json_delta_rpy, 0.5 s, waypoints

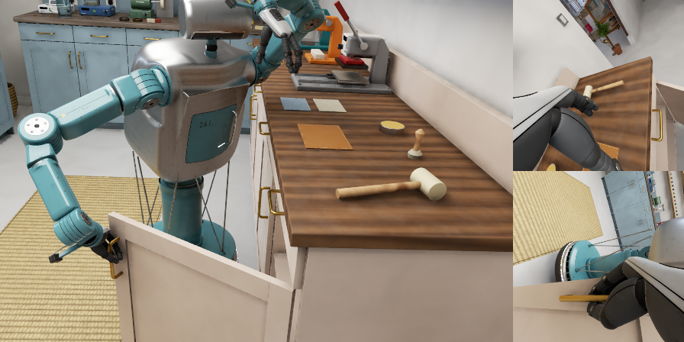R 287 -458 195, 25 38 -89, -83 55 0, 0, tips 16 41 121, 23 56 126, 5 49 124. L 470 -49 718, 0 0 -100, -100 0 0, 96, tips 15 12 123, 21 -106 124, 4 -106 125. Camera 1200 -938 965, -59 68 -44, 73 68 6

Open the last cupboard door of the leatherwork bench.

{"right": {"position": {"x": 0.2, "y": 0.1, "z": -0.1}, "rotation": {"roll": -0.1, "pitch": 0.0, "yaw": -0.1}, "grip": 0.38, "thumb": {"thumb_x": -1.5, "thumb_y": -19.4, "thumb_z": 1.8}, "index": {"index_x": -1.5, "index_y": 16.3, "index_z": -0.5}, "middle": {"middle_x": -0.2, "middle_y": 24.1, "middle_z": 1.2}}, "left": {"position": {"x": 0.0, "y": 0.0, "z": 0.1}}}
